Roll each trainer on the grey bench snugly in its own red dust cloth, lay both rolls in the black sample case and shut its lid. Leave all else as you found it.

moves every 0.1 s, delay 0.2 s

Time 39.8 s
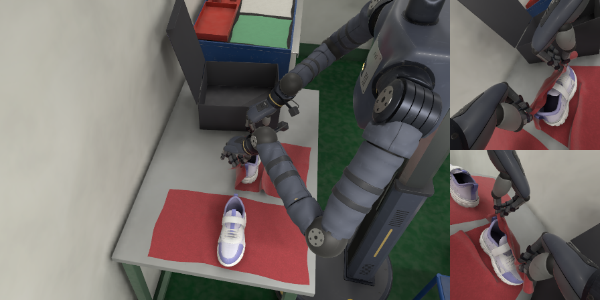C548 R531739479499600500402499482000t512538624i521547624m502548625r487547622l473549610e604695549 L515736448500600500565500424000t514463624i521451625m504453625r488453622l472412610e560695354

hold
R501502500
hold
hold
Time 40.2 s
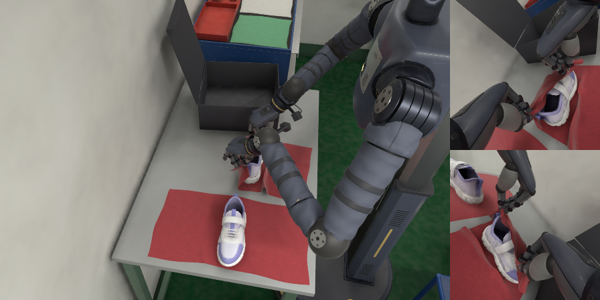C548 R533742479500600500402500482000t513538624i522547625m502548625r487547622l473549610e605695549 L516736447500600500565500424000t514463624i521451625m504453625r488453622l472412610e560695354

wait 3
R502500500 L502499499
R504500500t506526488i498490495m502496497r499506501l498505501 L503499499t504474488i499512494m501503497r499495501
R506500500t503499498i500516503m500515501r498521503l496520503 L505499499t502500498i501486502m500481502r496476504l500498499
R507499499t503473501i501536502m500535501r500537501l497533501 L507499499t501527501i500466501m500465502r498462502l500497499
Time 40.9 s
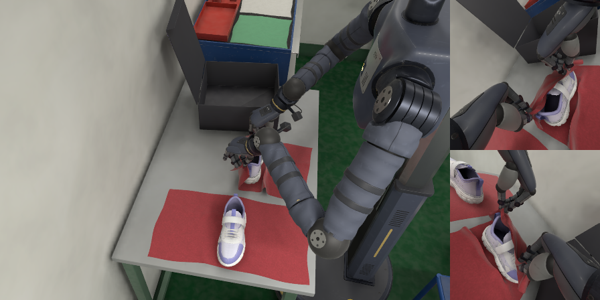C548 R533742479500600500402500482000t512538624i521547625m502549626r487548622l472550610e606695549 L516736447500600500565500424000t514462624i522450625m504452625r487452622l472412610e561695353

R509498498t502463501i500536501m501534501l502534498 L510499498t500537501i500466500m500466500r500465499l501497499
R512498497i499522499m502520499r502517498l503521497 L513499497i498479499
R517498496t500486499i499513497m502511498r501509498l502510497 L518498497t500513499i499489498m500489498
R521497496i500507498m501506499l501504499e510499503 L521496497r501497498
